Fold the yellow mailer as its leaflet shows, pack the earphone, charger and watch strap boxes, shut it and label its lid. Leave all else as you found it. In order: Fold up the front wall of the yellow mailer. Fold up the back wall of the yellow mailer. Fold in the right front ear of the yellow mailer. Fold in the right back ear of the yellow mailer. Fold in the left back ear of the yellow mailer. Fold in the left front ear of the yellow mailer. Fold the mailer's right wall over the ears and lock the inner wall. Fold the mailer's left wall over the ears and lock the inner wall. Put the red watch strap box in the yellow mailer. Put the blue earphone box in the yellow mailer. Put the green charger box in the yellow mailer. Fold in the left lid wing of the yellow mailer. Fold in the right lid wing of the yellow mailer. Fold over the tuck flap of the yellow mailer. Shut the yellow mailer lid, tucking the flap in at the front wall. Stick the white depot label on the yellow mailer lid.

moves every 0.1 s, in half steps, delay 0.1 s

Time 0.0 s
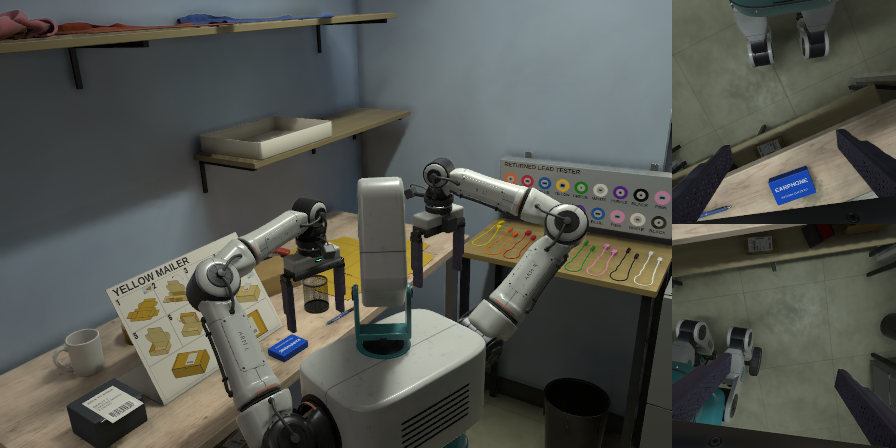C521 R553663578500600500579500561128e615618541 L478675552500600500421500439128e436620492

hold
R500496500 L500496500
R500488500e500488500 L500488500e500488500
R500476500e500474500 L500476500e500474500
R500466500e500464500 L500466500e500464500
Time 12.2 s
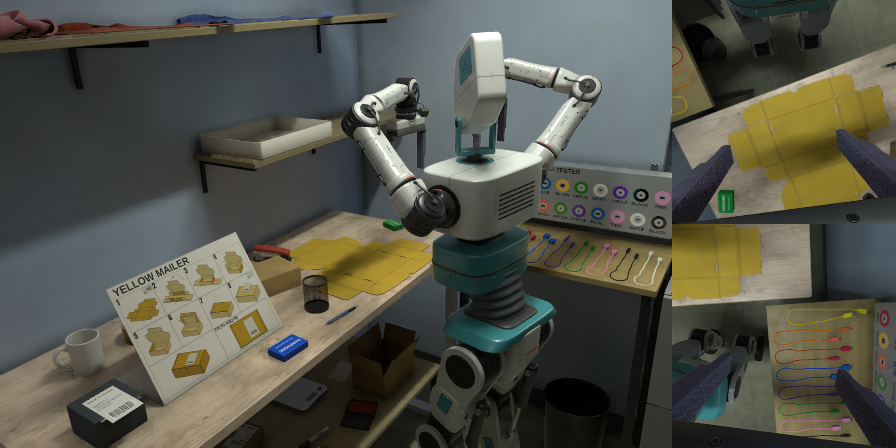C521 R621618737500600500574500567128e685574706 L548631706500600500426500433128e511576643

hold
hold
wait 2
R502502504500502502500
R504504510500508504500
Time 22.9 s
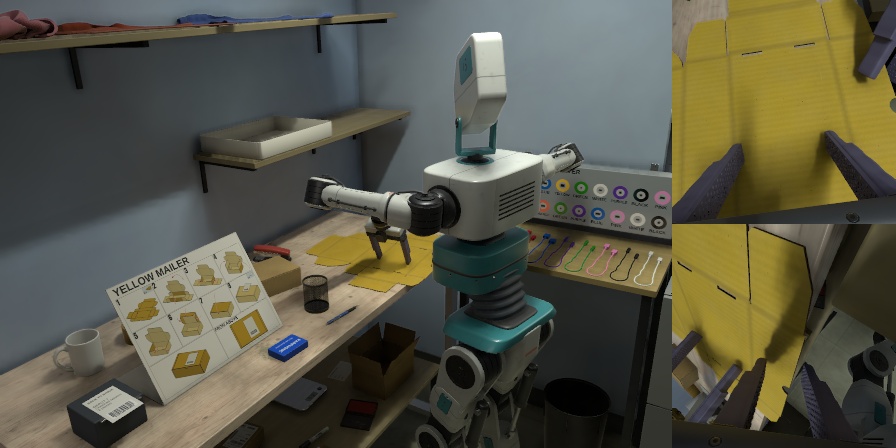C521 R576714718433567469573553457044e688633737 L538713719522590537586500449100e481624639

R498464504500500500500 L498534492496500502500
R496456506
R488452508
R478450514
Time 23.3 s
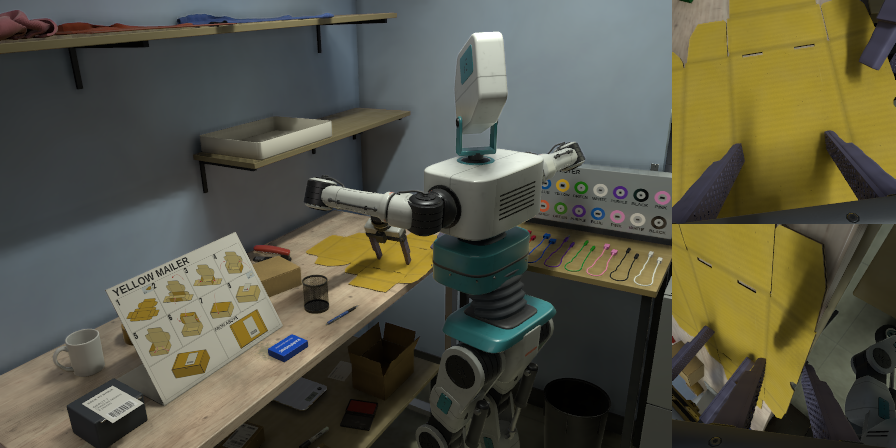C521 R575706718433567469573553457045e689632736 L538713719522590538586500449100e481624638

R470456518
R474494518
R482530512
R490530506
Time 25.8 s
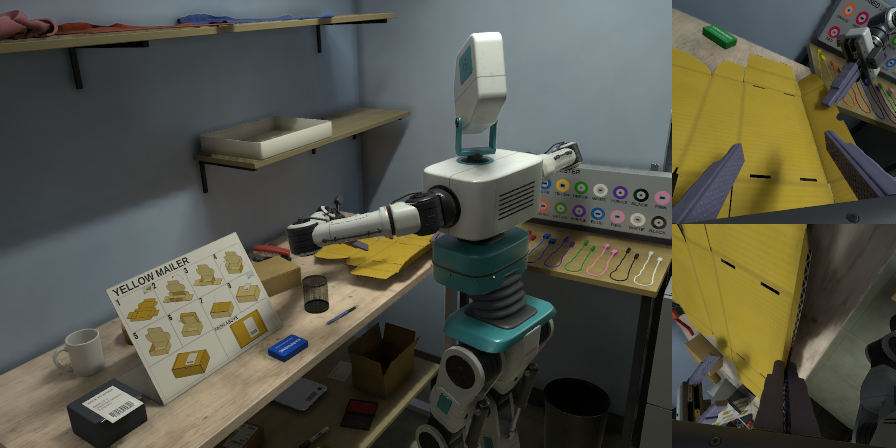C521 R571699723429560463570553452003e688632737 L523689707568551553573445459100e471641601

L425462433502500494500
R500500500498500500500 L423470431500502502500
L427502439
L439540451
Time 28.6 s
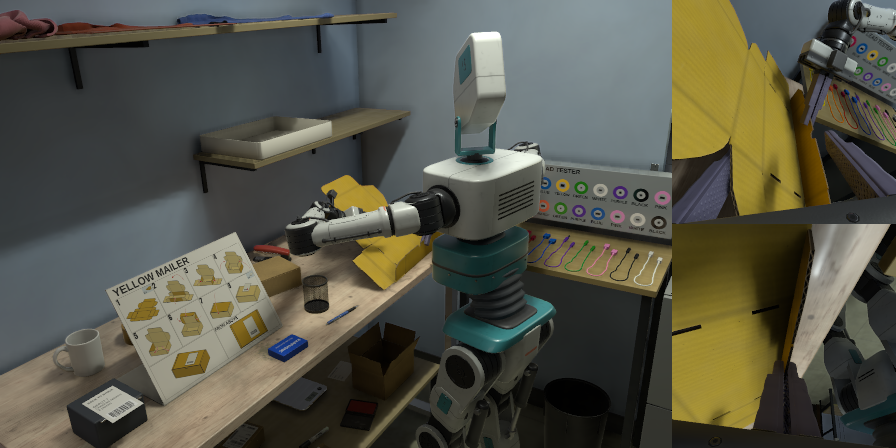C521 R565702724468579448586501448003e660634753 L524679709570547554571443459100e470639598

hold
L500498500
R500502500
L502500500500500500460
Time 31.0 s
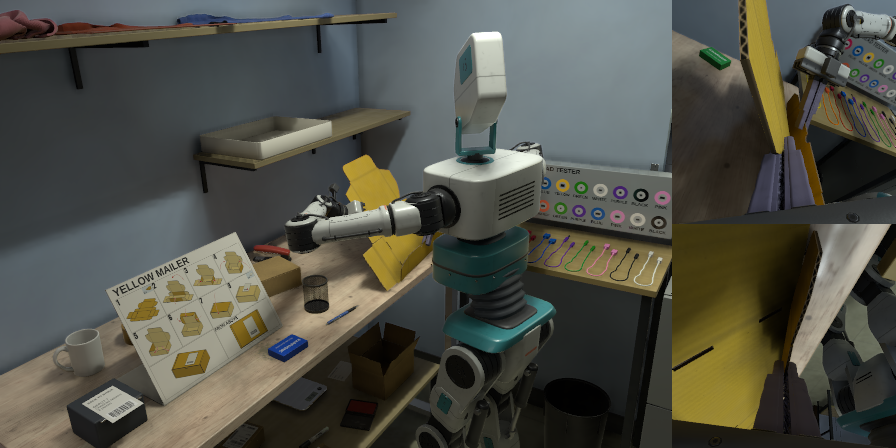C521 R566702724468579448587503450003e661634752 L525677708569548554571443459002e470638597

hold
hold
R500500500500500500500
hold
hold
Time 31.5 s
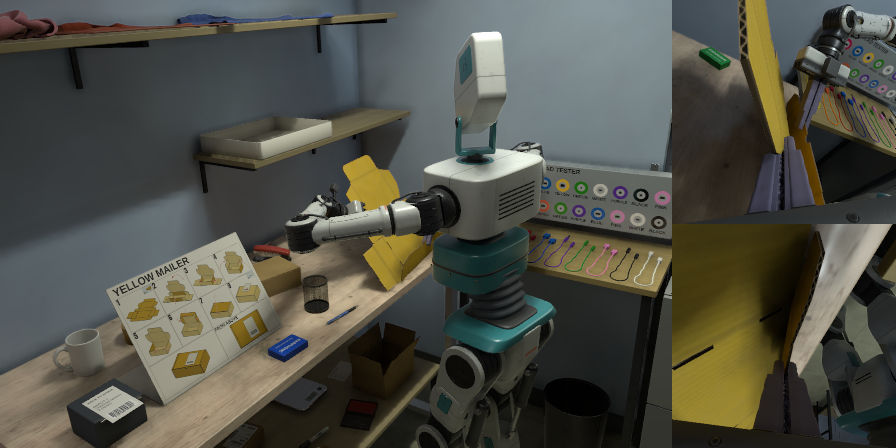C521 R566702724467579448587503451003e662634752 L525677708569548554571443459002e470638597

hold
R498500500500500498540 L506496498498500494500
R498500500500500498540
R492500496500502498540 L492508506508504512500
R490502496500504496540 L476524518521508532500
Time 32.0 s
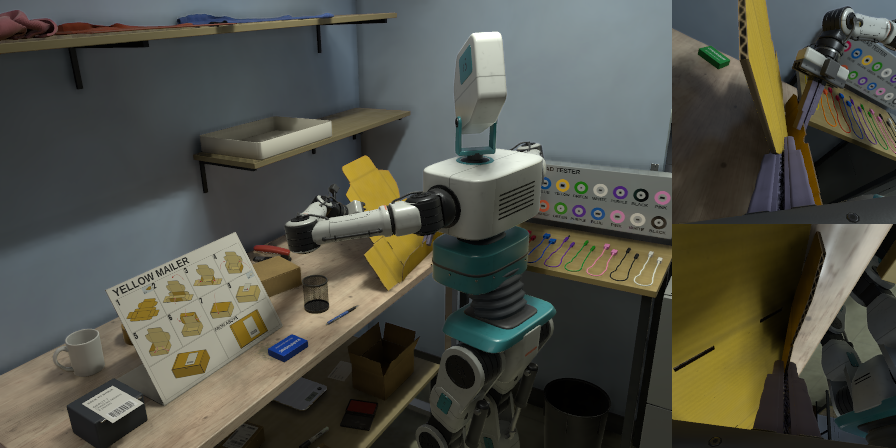C521 R566702724468579448587503451003e661634752 L525677708569547554571442459002e470638597

R510506512496510500540 L468534525525510536500
R535510535494520504537 L466540527523512536500
R545510543492522504500 L468542527523516534500
R543510541492520504500 L468548529523518532500
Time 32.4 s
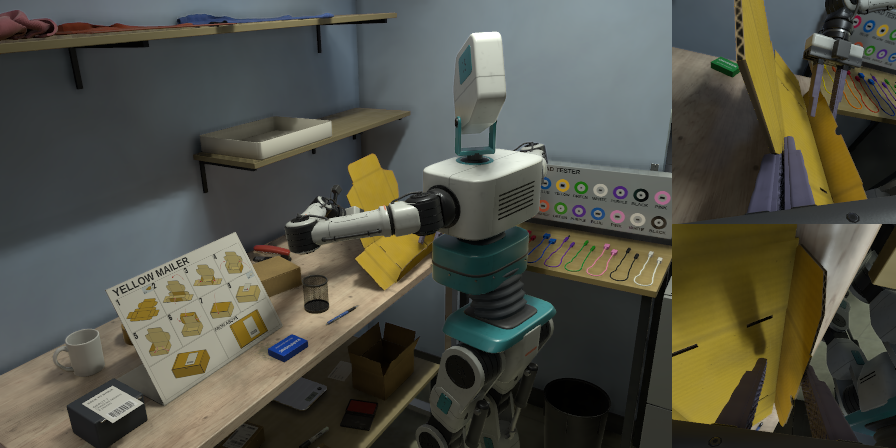C521 R569703727463578449583502444043e666635750 L519683713562553557578466448003e470639600

R539510539492520504500 L464556531520520528500
R539510537494522504500 L469562535518522524500
R545512541494522504500 L473568538518524522500
R545512541492522504500 L477568536518526518500
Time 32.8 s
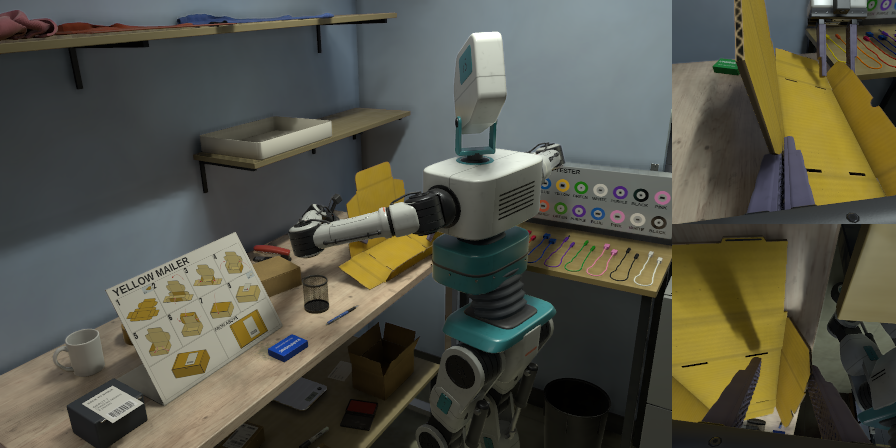C521 R578706736452573452572501431056e678634745 L512695719560557556573490432003e472646607

L488548518512514510500
R500500500500500500500 L498524502506500506500
L500506496
L500502498502498500500
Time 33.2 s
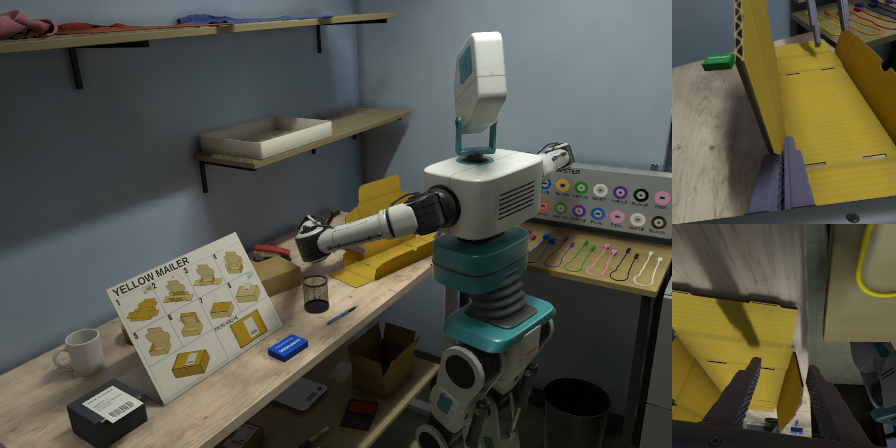C521 R583707741446571454566501425056e683633741 L510706724561558554566502425002e475652613

hold
hold
R476494524500504500500 L500502500500500500500
R451490547500510500500 L500504500
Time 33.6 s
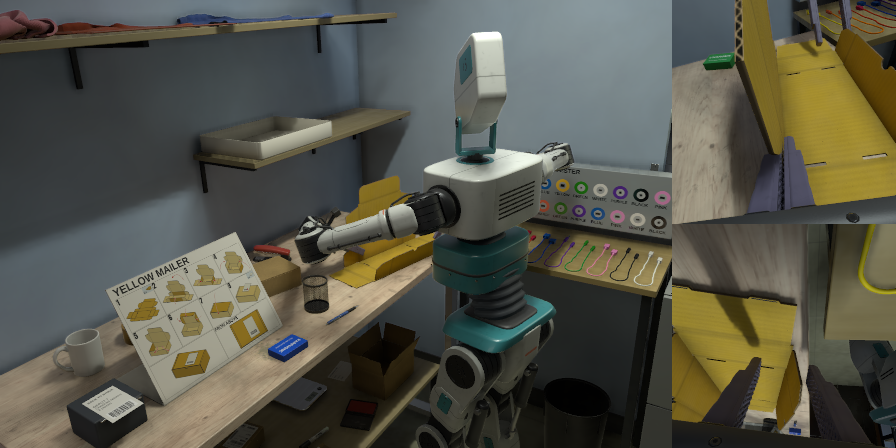C521 R583707741447571454566500424056e681634742 L510706724561557555566501425002e475652613

R433486537500516500500
R422484513500518500500
R424482483500508500500e460498523
R433484461500496500500
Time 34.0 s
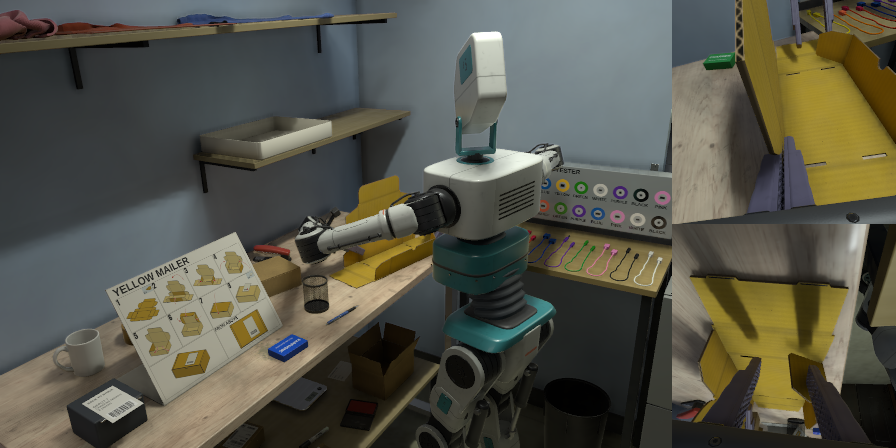C521 R567703747442571459557500418056e672635748 L510706724561557555566501425002e475653613

R455494443500482500500
R471506426500474500500
R479514414500472500500
R481518414500474500500
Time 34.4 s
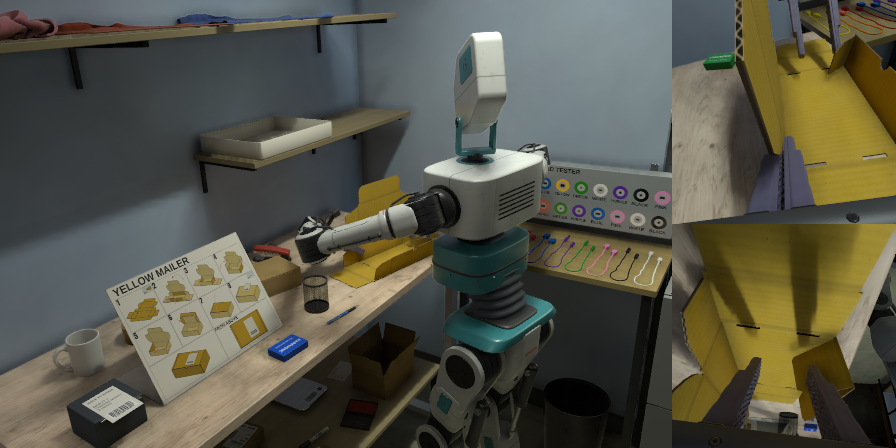C521 R559703736448571453567500426056e665636751 L510706724561557554566501425002e475653614

R487514444500482502500
R496504486500496502500
R513490550500520500500
R530476606500538500500
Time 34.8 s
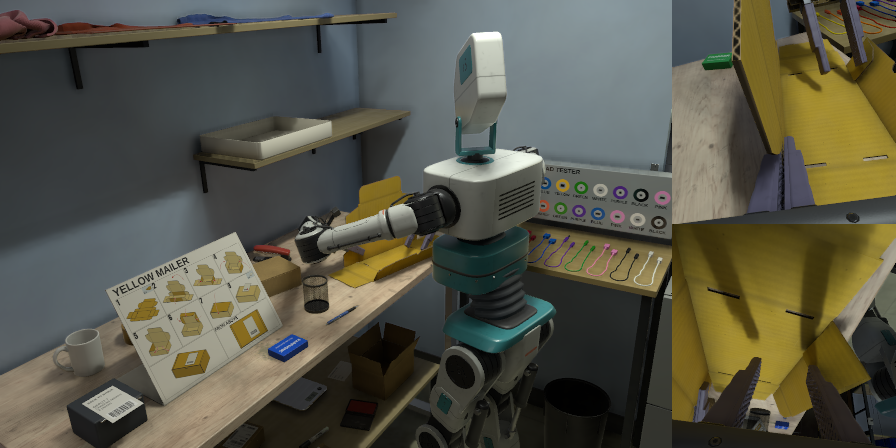C521 R556705724454571447576501435056e659638753 L510706723562558554565501424003e475652614

R542478617498530500500e554478481
R548488605498514500500
R558494595500498500500
R561498593502490500500
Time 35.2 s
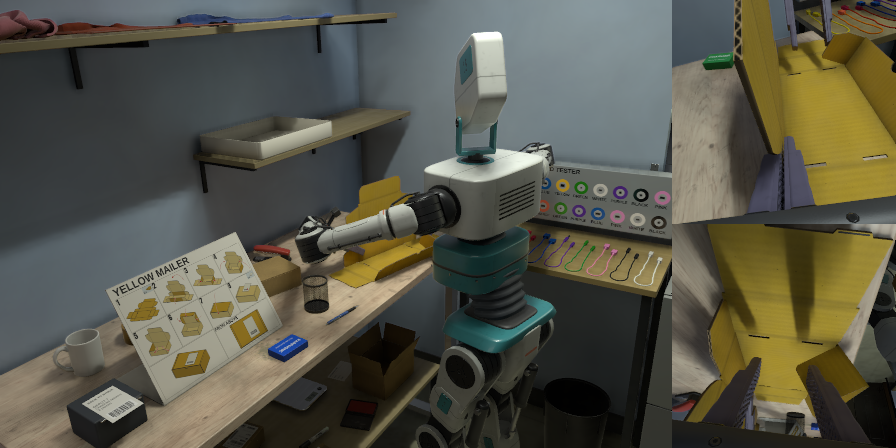C521 R566701749444571456562500421056e670635749 L510706724561557554566501425002e475652614

R524496606500492500500
R476498602500494498500
R436524531502494498500
R429550455e458516511
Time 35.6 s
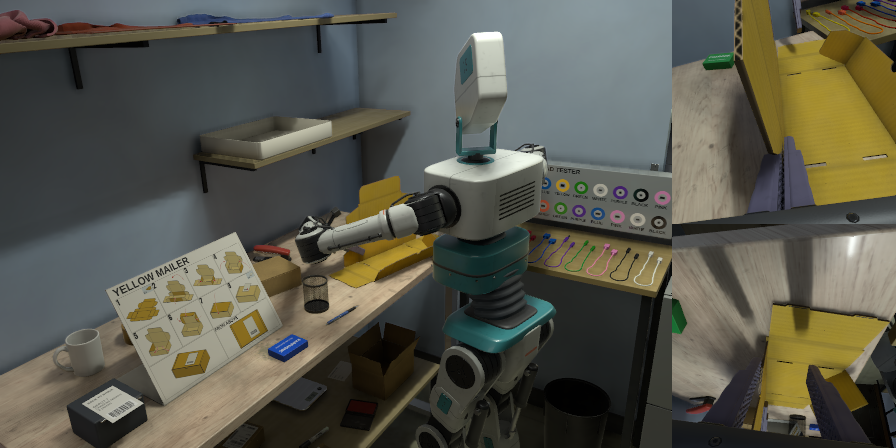C521 R568700770447571453566500425056e657638753 L510706724561557554566501425002e475652614

R483538430502514500500e542496487
R539506435500532500500
R539494433500540500500
R505498426500540500500
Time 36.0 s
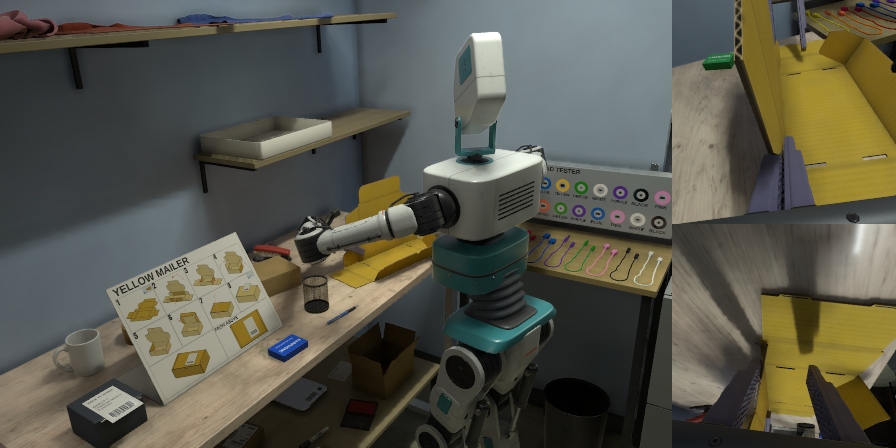C521 R566706758443571459558500419057e667636750 L510706724562557554565501424003e475653614

R475500426500538500500
R457500433498534500500
R443498439498522502500
R431498451498512502500
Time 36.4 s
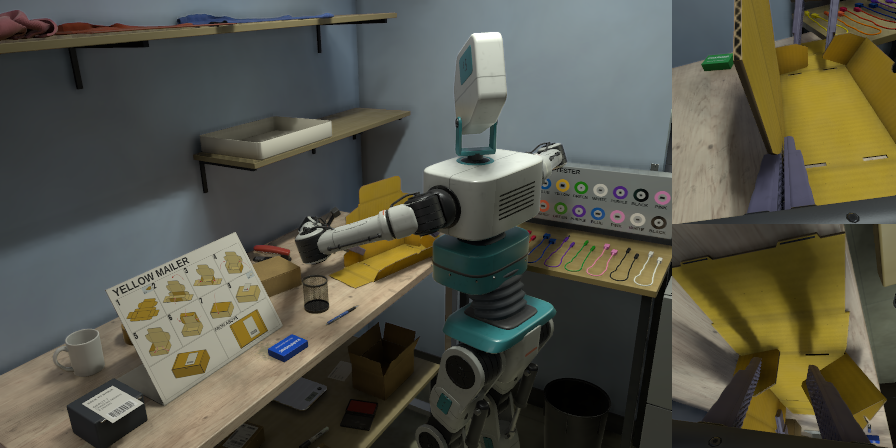C521 R563706743434572478532501405056e677634745 L510706723562557554565501424003e475653614

R418498489498504500500
R416502521
R448508521500500502500
R492506504
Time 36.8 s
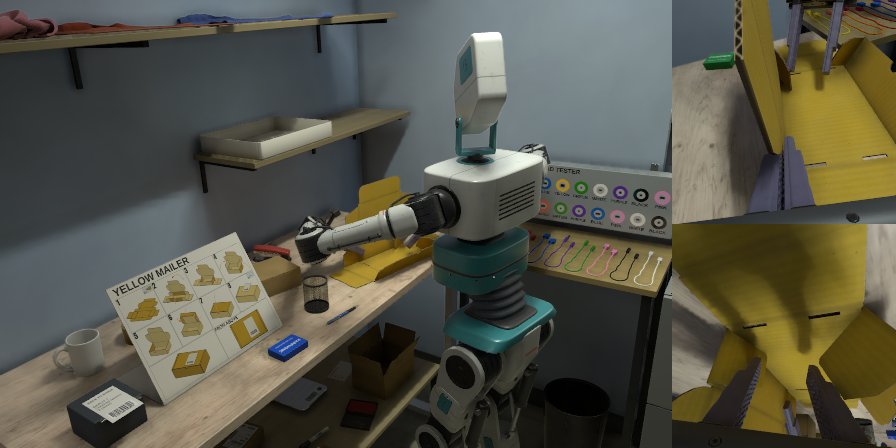C521 R546706739432571481527500404056e663636752 L510706724561557554566501425002e475653613

R526474506504492492500
R544436513506482482500e514458498
R546416517508476478500e510452500
R548422515510474478500e502464502
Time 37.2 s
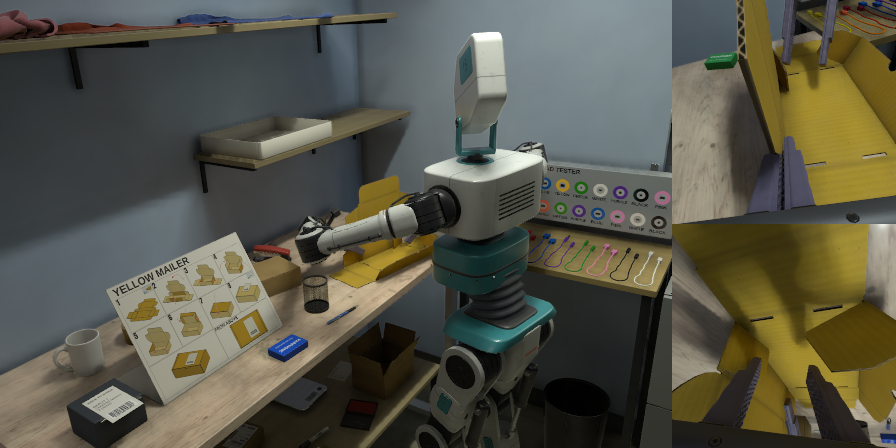C521 R550698741440577478535501406056e664630752 L509706724561557555566501425003e475652613

R568450487512464474500
R587482461516456472500
R583520455516460478500
R559548467510472484500
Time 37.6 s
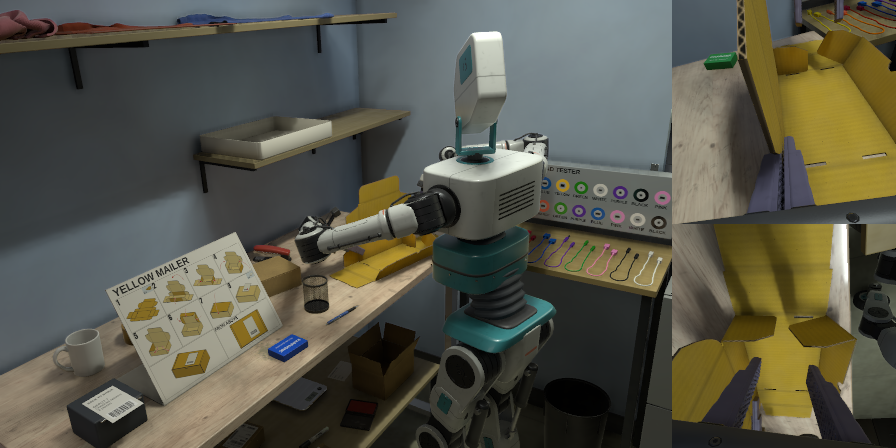C521 R563689738459587473557501418056e666626751 L510706724561557555566501425002e475652613

R504550510
R455538553500498498500
R457532547
R482536522
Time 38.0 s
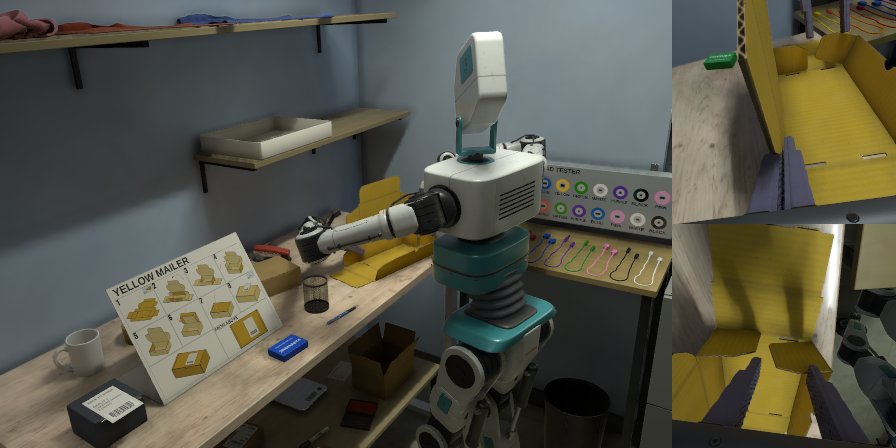C521 R565697740468591473566500425056e661628753 L510706724561557555566501425003e475652613

R500528506
R504526502
R504526502502502498500
hold
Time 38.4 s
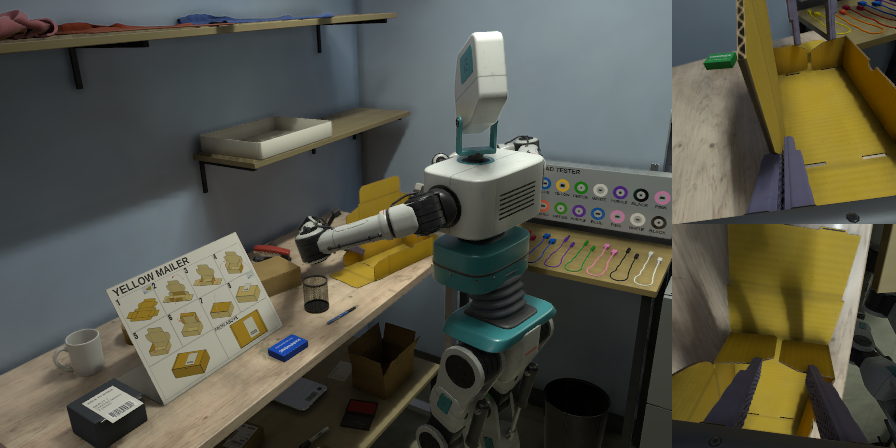C521 R562699742468590471566500425055e658629754 L510706723561557555566501425002e475652614

hold
L500504502500500500540
L500504502500500500540
L500504502500502500540
R504526502 L500504502500502500540
L500504502500500500540
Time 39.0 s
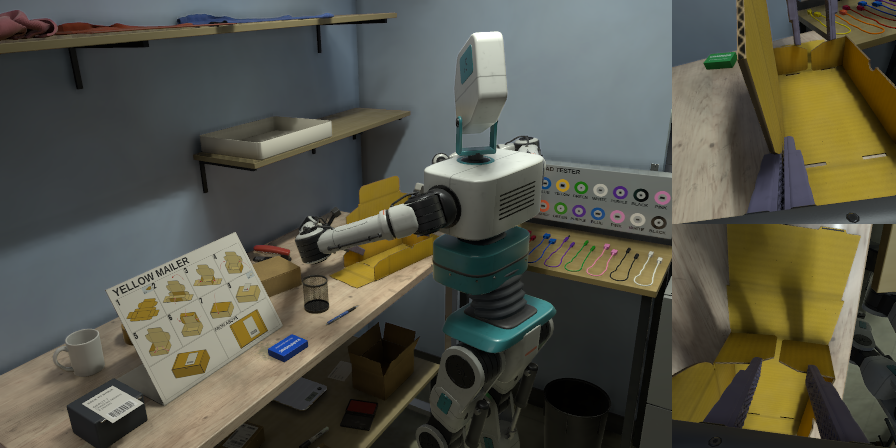C521 R562699742467590471566500425055e658629754 L510706723561557555566501425002e475652614

L500500502502500500537
hold
L498500502500500500500
hold
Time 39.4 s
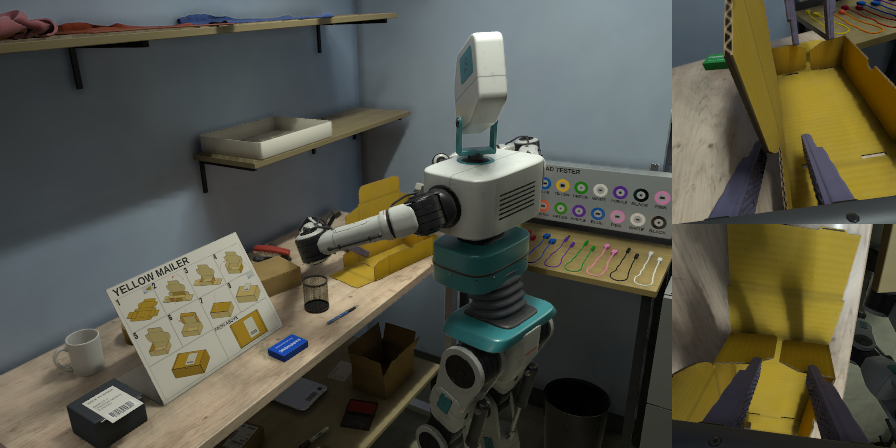C521 R562699743467590472566500425055e658629754 L510706723561557555566502425054e475653613

hold
hold
L500502504
L500502506
L500502510502500498500
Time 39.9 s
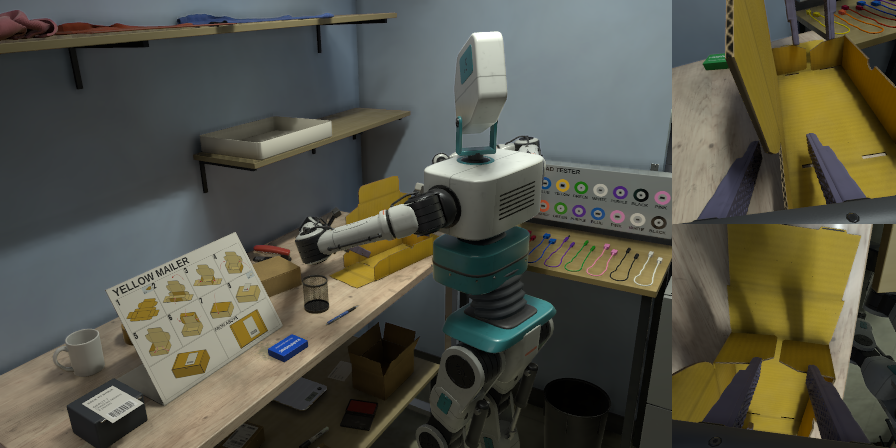C521 R562699743467590472566500425055e658629754 L510706723561557555566502425056e475653613

L496502502
L475502460490502508500
L457500421480500518500e475446444
L463500407478494520500e475438428
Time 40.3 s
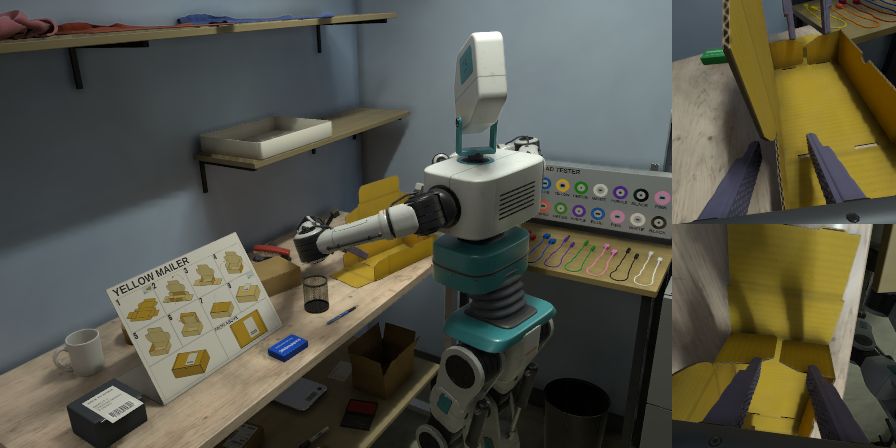C521 R562699743467590472566500425056e658629754 L506706718559562552566501424056e474651611

Re498498502 L485502414482484514500
L525504446490472506500
L562504475498462500500
L570502499500462498500
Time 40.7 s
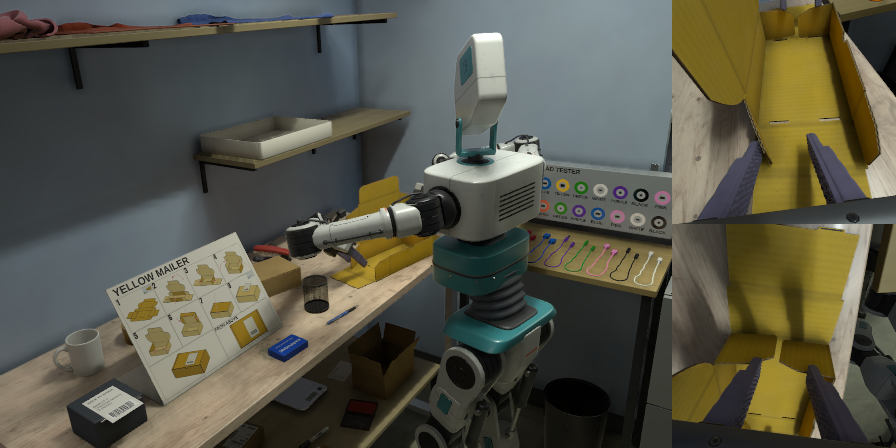C521 R562699743467590472566500425055e658628754 L509706702541572556580501440056e470639592

L564500517500468496500e498492512
L560500527500472498500e502520530
L563500543500478498500e505538550
L559500561500484498500e509540574
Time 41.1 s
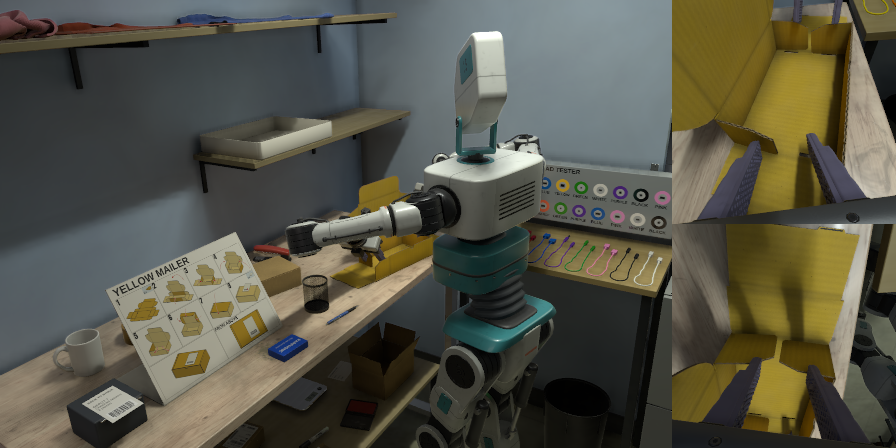C521 R562699743467590472566500425056e658628754 L522706706530571564590500457056e470640595

L525502586e509520584
L490502598500500500500e511498584
L481500570
L494500522
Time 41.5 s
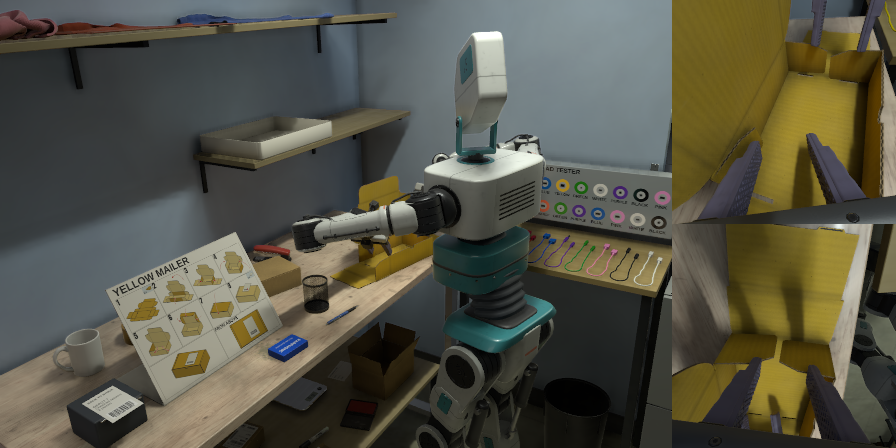C521 R562699743467590472566500424055e658628754 L526706723528571565592500461056e473644613

L499502456502496500500
L496504402500494500500
L480500400500508500500
L465496429498526500500
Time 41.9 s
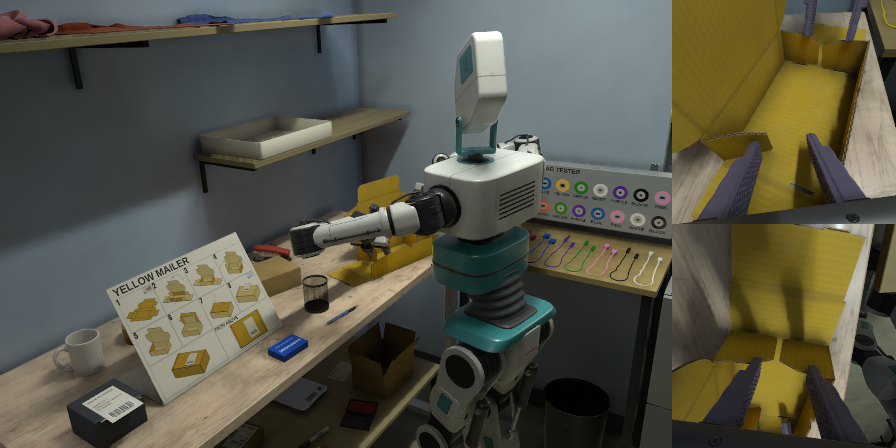C521 R562699743467590472566501424055e658628754 L525706711527571565592500462056e472645605

L455496447498532500500
L449492453500534500500
L447492453500534500500e505504454
L449490455500536498500e507522462
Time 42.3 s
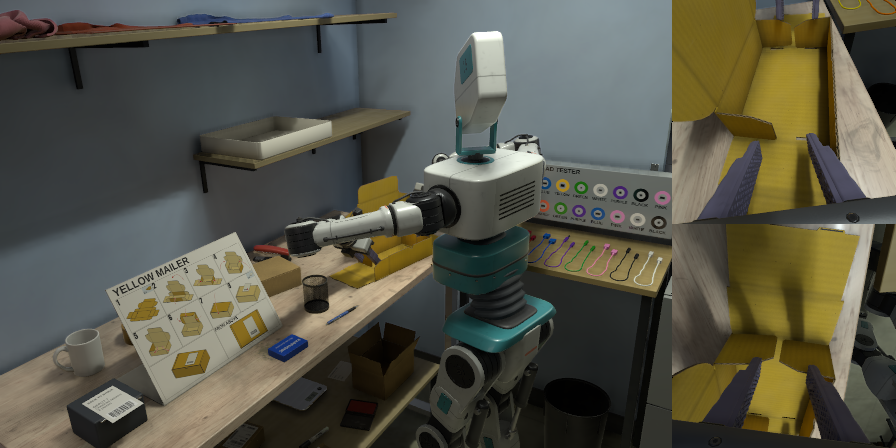C521 R562699743467590472566501424055e658628754 L513704697543571556579501439056e471638588

L473490432500534498500e511518452
L504488406500528500500
L543506443500516500500
L574530515498504500500
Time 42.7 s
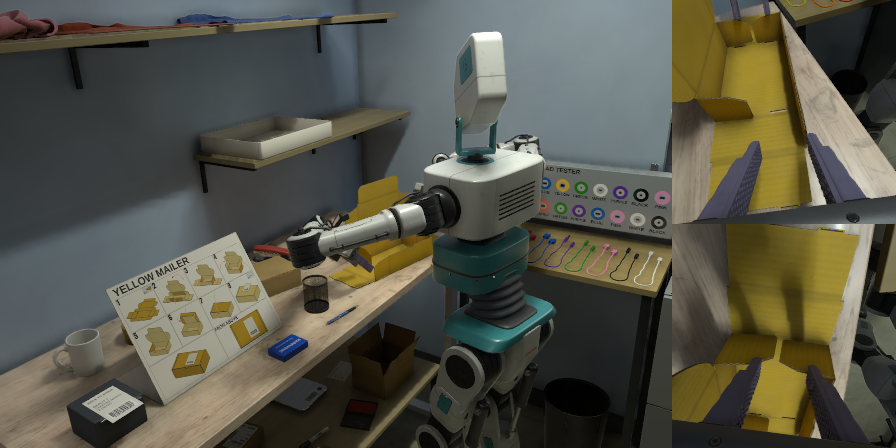C521 R562699743467590472565501424055e658628754 L511702682553571547566501425056e473640578

L535528563498494500500
L461508579500486500500
L447498587500482500500
L484496598500478500500
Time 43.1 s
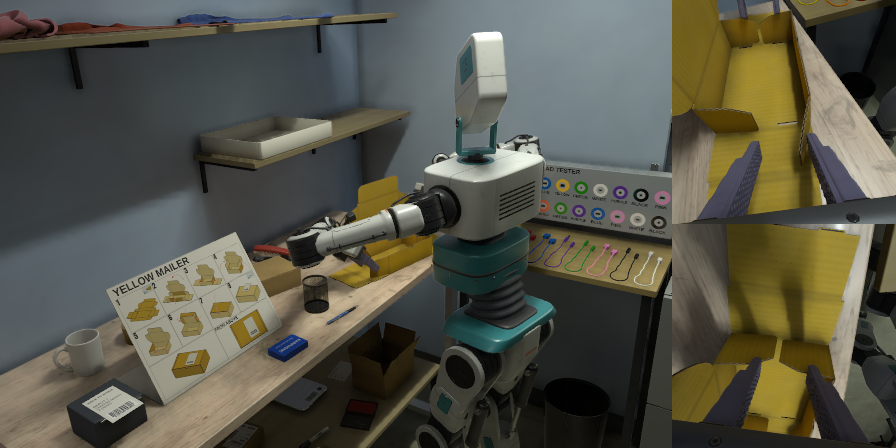C521 R562699743467590472565500424055e658628754 L513706695550571550570500429056e472643587

L529496592500492502500e497502584
L563500569500516502500e503506590
L591502535502534500500e509512576
L608504494502540498500
